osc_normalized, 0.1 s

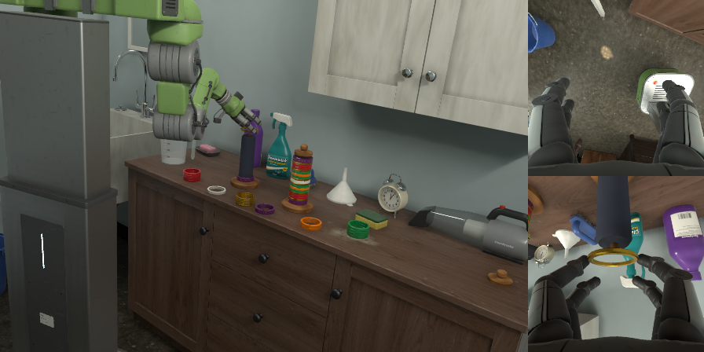R 705 -153 244, 61 -46 -65, 61 79 0, 65, tips 18 -44 147, 18 37 147, -18 33 146, -18 -33 146. L 364 478 59, 0 0 -100, 0 -100 0, 126, tips 18 74 147, 18 -74 147, -18 -74 147, -18 74 147. Base. Camera -987 -876 646, 89 34 -31, 39 -92 9

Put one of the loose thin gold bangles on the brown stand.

[0.000, 0.004, -0.029, 0.000, 0.000, 0.000, 0.21, 0.000, 0.017, 0.000, 0.000, -0.014, -0.003, 0.000, -0.016, 0.000, 0.000, 0.016, 0.000, 0.000, 0.000, 0.000, 0.000, 0.000, 0.000, -1.00, 0.000, 0.000, 0.000, 0.000, 0.000, 0.000, 0.000, 0.000, 0.000, 0.000, 0.000, 0.000, 0.000, 0.000, 0.000]
